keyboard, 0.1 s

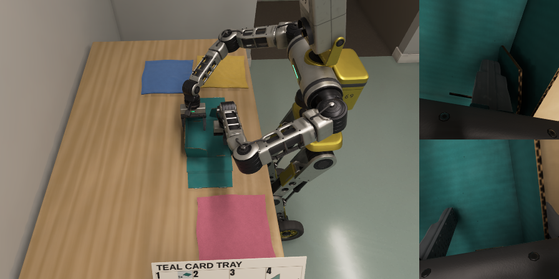R -70 1113 933, 4 97 -26, -100 3 -5, 81. L 71 1104 846, 0 100 0, 100 0 4, 0. Base. Camera 1128, 0 79 61, 100 0 0

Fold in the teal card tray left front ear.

R> x1 L> a11 s7
